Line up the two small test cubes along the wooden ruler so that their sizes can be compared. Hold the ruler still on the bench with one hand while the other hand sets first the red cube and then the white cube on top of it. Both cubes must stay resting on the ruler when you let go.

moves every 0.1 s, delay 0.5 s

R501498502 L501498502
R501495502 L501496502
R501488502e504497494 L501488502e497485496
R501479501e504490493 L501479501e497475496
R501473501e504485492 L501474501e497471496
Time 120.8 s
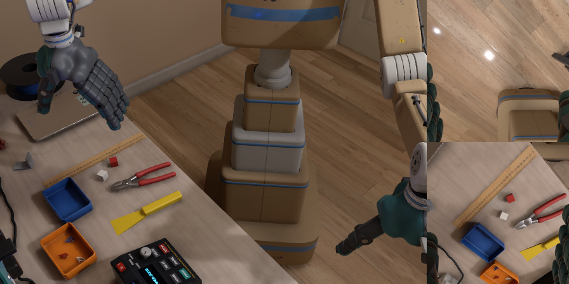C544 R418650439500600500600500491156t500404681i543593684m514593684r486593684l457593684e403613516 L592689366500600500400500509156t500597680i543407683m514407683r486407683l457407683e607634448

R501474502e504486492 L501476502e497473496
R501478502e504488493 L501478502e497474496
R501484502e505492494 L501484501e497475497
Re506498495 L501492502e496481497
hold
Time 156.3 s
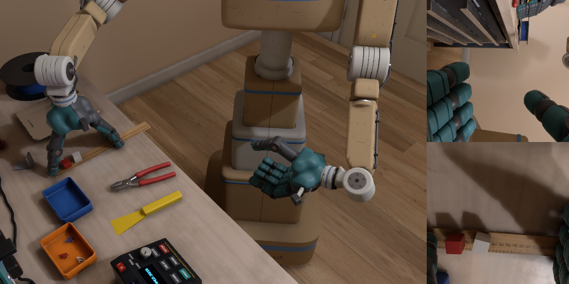C544 R402700451500600500570500571156t500404680i543594683m514594683r486594683l457594683e417628534 L531704446416520550483402510069t500549680i543454683m514454683r486454683l457454683e600650483

R501464501t500499500r500499500
R502461502500500500500r500501500
R502467502
R501479502
hold
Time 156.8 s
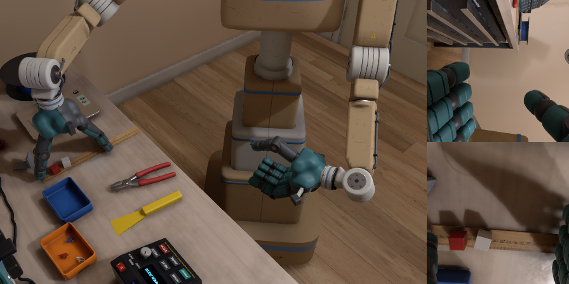C544 R397696446500600500571500571156t500404681i543593684m514593684r486593684l457593684e416626528 L530704446416520550483402510069t500549680i543454683m514454683r486454683l457454683e600650484

R501498501
hold
hold
hold
hold
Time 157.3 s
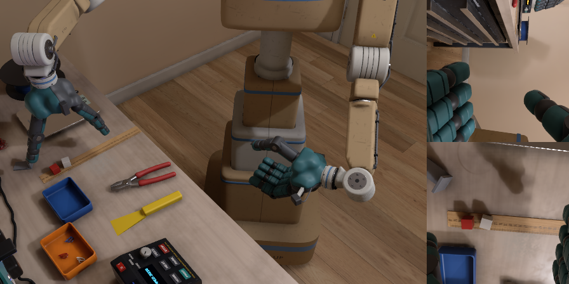C544 R397681447500600499571501571156t500403680i543593684m514593684r486593684l457593684e409617530 L531704446416519550483402510069t500549680i543454683m514454683r486454683l457454683e600650484

L501499501
hold
hold
hold
hold
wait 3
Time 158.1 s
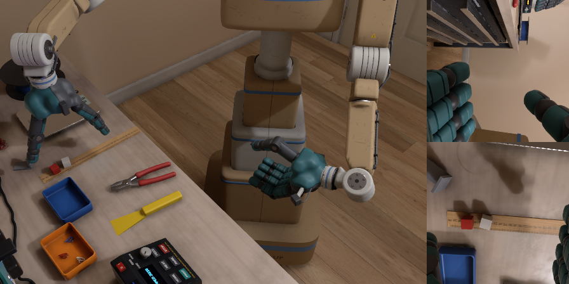C544 R397682447500600500571500571156t500403681i543593684m514593684r486593684l457593684e409617530 L531705446416519550483402510069t500549680i543454683m514454683r486454683l457454683e600650483

hold
hold
hold
hold
hold
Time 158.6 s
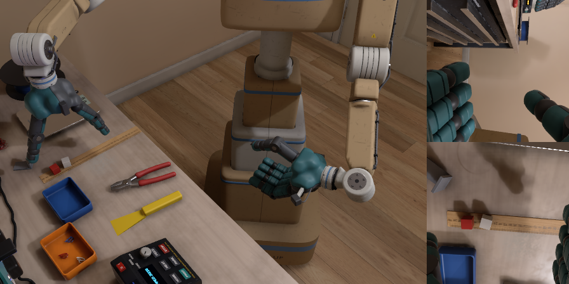C544 R397682447500600500571500571156t500404681i543593684m514593684r486593684l457593684e409617530 L531705446416519550483402510069t500549680i543454683m514454683r486454683l457454683e600650483

hold
hold
hold
hold
hold
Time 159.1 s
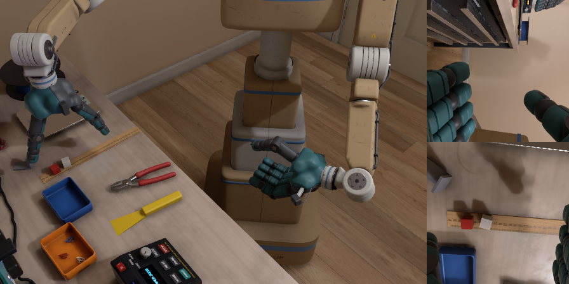C544 R397682447500600500571500571156t500404681i543593684m514593684r486593684l457593684e409617530 L531705446416519550483402510069t500549680i543454683m514454683r486454683l457454683e600650483

done
